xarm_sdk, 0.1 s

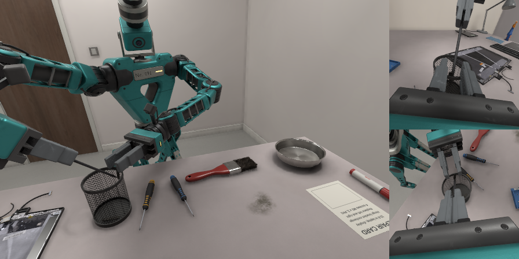R 446 -446 191, -11 66 -74, 99 14 -2, 5. L 431 -356 120, 21 -97 -8, -98 -21 0, 27. Camera 846 -504 369, -64 65 -41, 73 68 -7
right.set_servo_cartesian([446.0, -445.8, 190.6, -178.1, -42.1, 96.8])
right.set_gripper_position(41)
left.set_servo_cartesian([431.0, -356.0, 119.8, -177.7, -85.2, -80.1])
left.set_gripper_position(240)

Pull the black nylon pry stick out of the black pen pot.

right.set_servo_cartesian([447.0, -445.5, 197.5, -178.1, -42.5, 96.8])
right.set_gripper_position(0)
left.set_servo_cartesian([431.2, -356.2, 118.0, -177.4, -84.9, -80.5])
